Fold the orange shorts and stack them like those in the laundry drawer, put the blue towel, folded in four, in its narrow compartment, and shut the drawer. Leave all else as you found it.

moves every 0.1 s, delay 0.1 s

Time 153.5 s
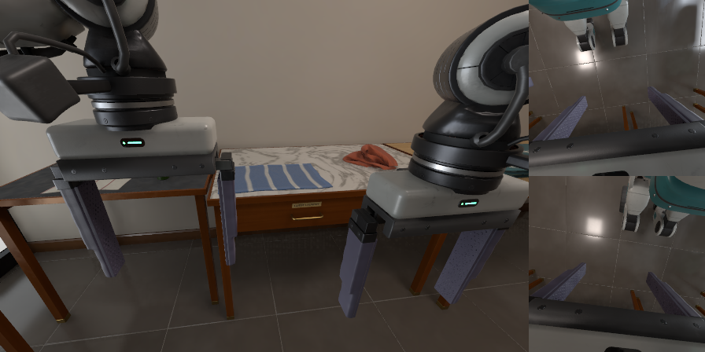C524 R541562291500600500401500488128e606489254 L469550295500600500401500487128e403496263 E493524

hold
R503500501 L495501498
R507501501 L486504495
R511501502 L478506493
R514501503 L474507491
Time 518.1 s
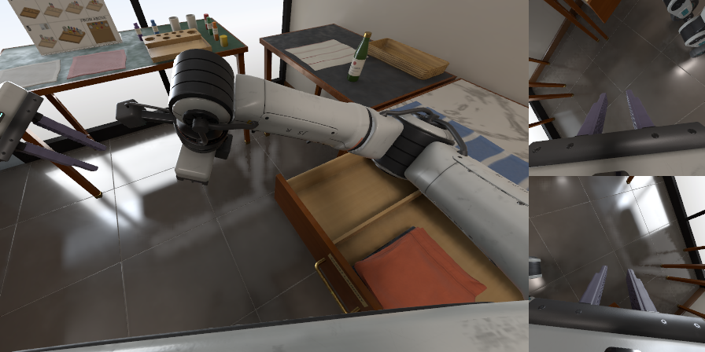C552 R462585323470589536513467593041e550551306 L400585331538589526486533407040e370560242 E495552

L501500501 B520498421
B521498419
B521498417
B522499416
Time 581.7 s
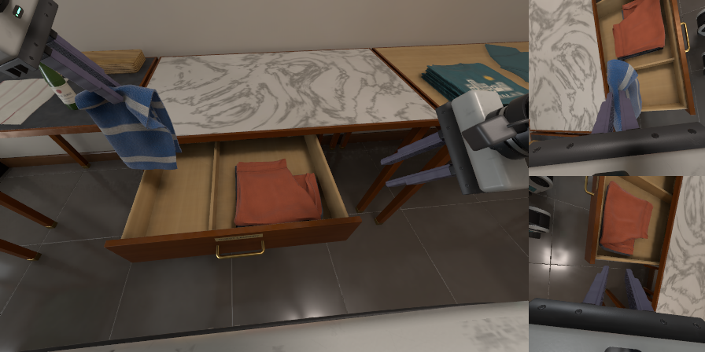C552 R561577314479589540491458590035e634531244 L422554347527590535509534406012e376534268 E495552

hold
hold
hold
hold
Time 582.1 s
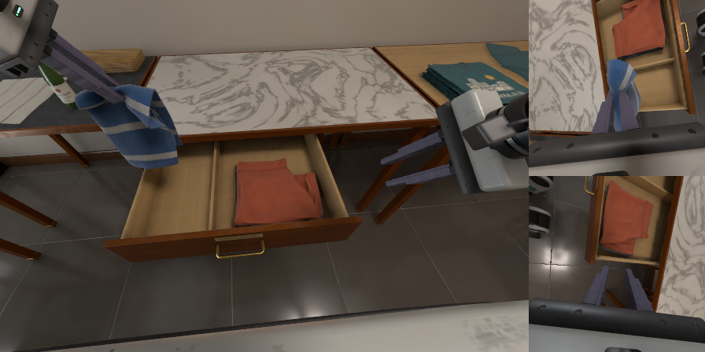C552 R561578314479590539491458591035e634531243 L422555347527590535509534406012e376534267 E495552

hold
hold
hold
hold
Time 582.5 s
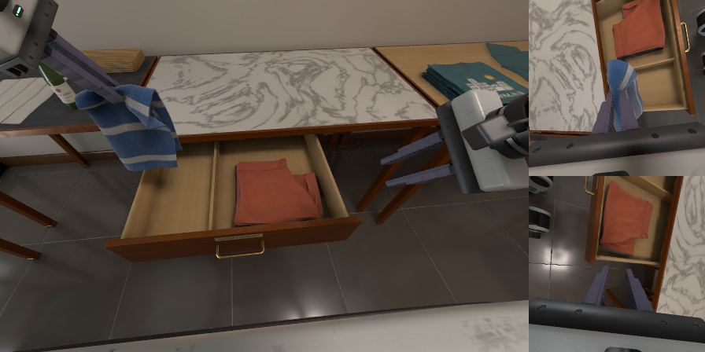C552 R561578314479590539491458591035e634531243 L422554347527590535509534406012e376534267 E495552

hold
hold
hold
hold
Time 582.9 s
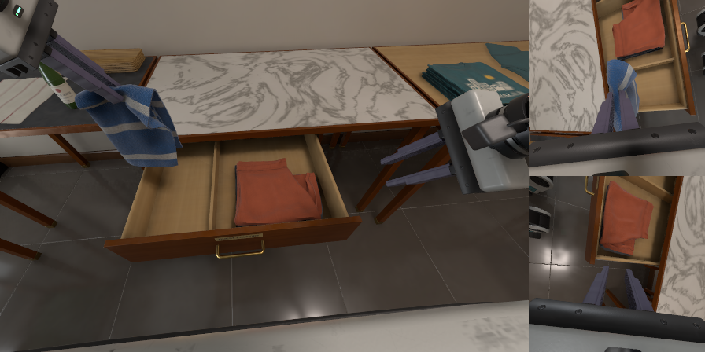C552 R561578314479590539491458591035e634531243 L422554347527590535509534406012e376534267 E495552

hold
hold
hold
L501506507
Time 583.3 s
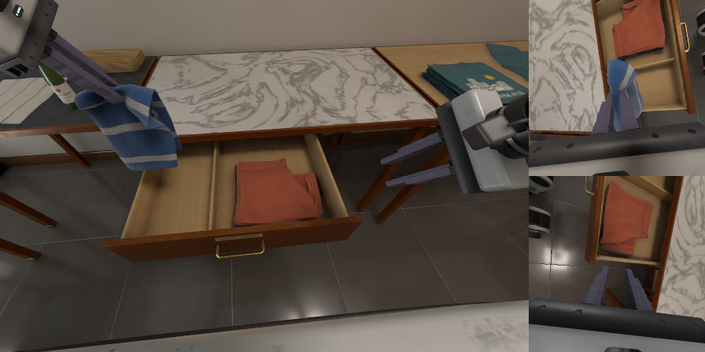C552 R561578314479590539491458591035e634531243 L422555347527590535509534406012e376534267 E495552

L503512514
L504516518501500500500
L503515518
L503514517502500500500
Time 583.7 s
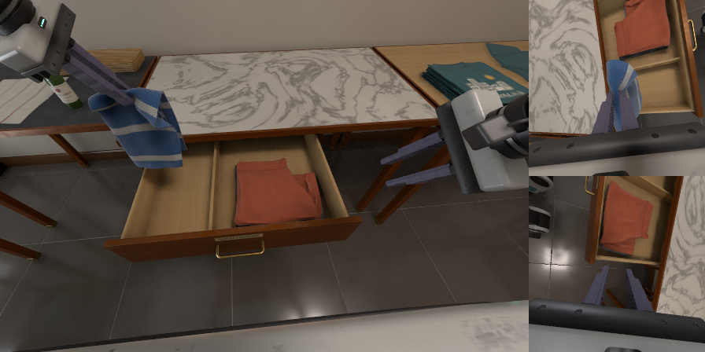C552 R561578314479590539491458591035e634531243 L424560353527590535509534406012e378536269 E495552

L503514517
L503515517
L503515516
L502516514502500500500
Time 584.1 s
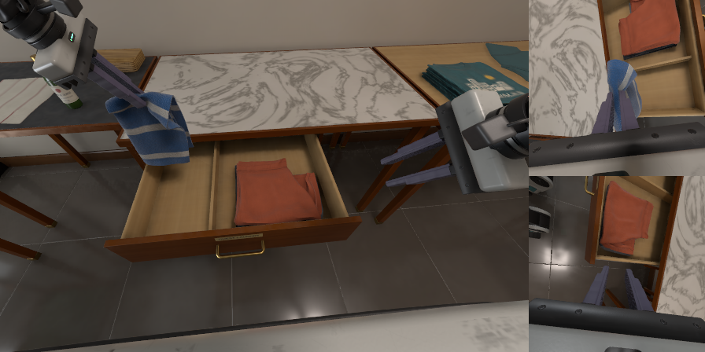C552 R561578314479590539491458591035e634531243 L425566360527589536509535407012e381538272 E495552

L501518512
L500520511
L501520511501501501500
L502519511
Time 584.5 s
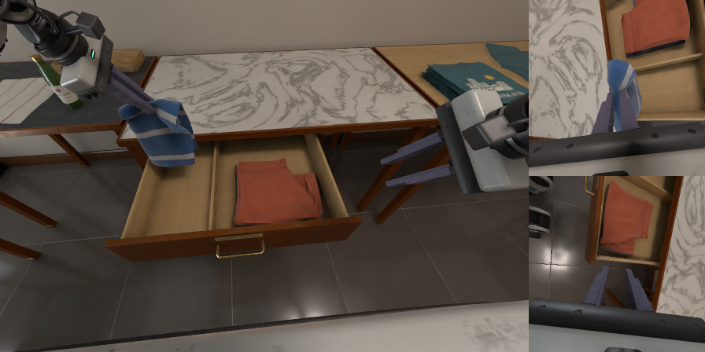C552 R561577314479590539491458591035e634531243 L425575366527589537510536407012e383541274 E495552

L501519511501500500500
L500520511
L501520510
L501519507
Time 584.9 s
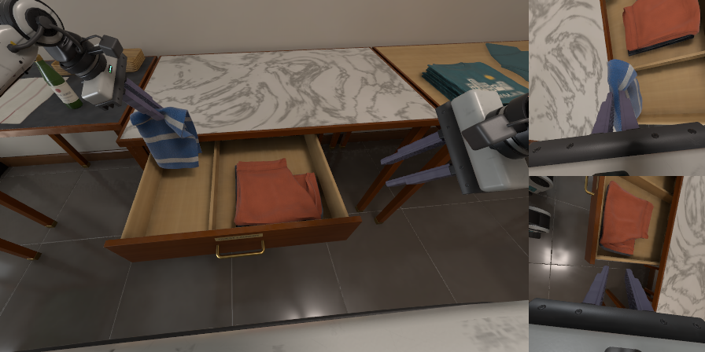C552 R561577314479590539491458591035e634531243 L426583370527589538510536407012e385544276 E495552

L500517505
L499516503
L500515503
L500509502
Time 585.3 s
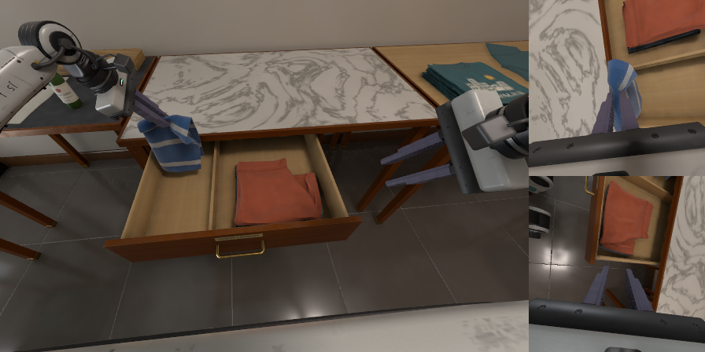C552 R561577314479590539491458591035e634531243 L426591372527589538510536407012e387547277 E495552

L500503500502501501500
hold
L500500500500500500500
hold
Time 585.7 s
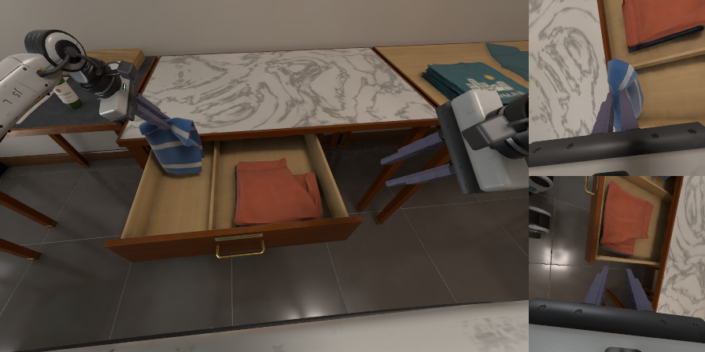C552 R561577314479590539491458590035e634531243 L426593373527588539509538408012e386548276 E495552

L500499500
hold
hold
hold
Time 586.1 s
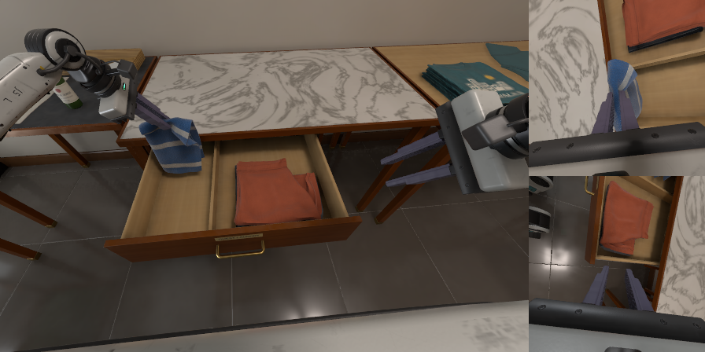C552 R561577314479590539491458591035e634531243 L426593373527588538510537408012e387548276 E495552

hold
hold
hold
hold
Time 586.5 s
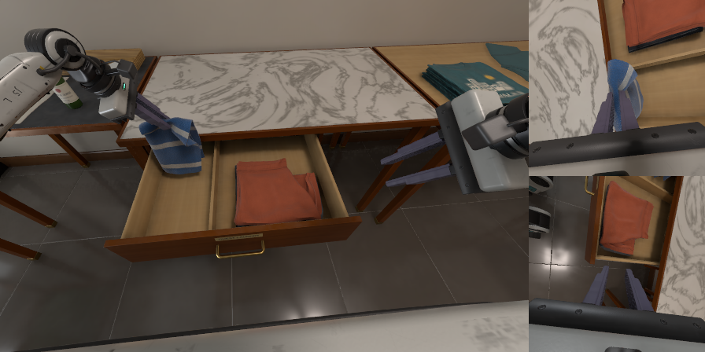C552 R561578314479590539491458591035e634531243 L426592373527588538510537408012e387548276 E495552

hold
hold
hold
hold
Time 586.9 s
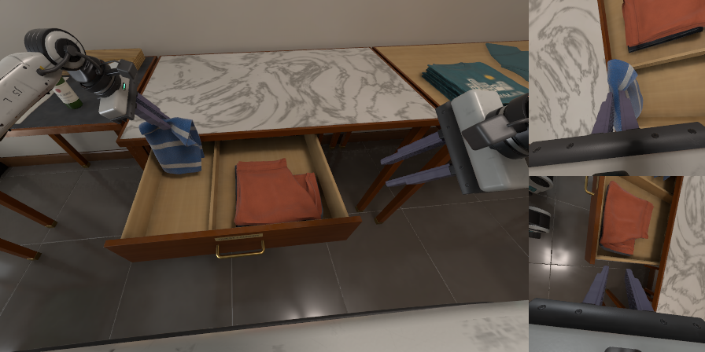C552 R561578314479590539491458591035e634531243 L426592373527588538510537408012e387548276 E495552

hold
hold
hold
hold
